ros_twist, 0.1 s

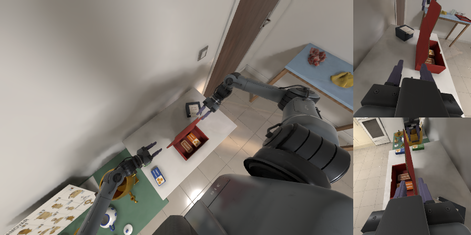R 313 -359 251, 3 82 -57, 100 -4 0, 34. L 366 -22 184, -3 -90 -43, -100 3 1, 47. Base. Head -43 68. Camera 201 -39 964, 27 -26 -93, -68 -73 0

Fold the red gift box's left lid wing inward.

right_twist: {linear: {x: 0.006, y: 0.055, z: -0.041}, angular: {x: 0.00, y: 0.00, z: 0.00}}
right_gripper: {position: 0.034}
left_twist: {linear: {x: 0.000, y: 0.000, z: 0.000}, angular: {x: 0.00, y: 0.00, z: 0.00}}
left_gripper: {position: 0.047}
cmd_vel: {linear: {x: 0.000, y: 0.000}, angular: {z: 0.00}}
head: {pan: 0.00, tilt: 0.00}
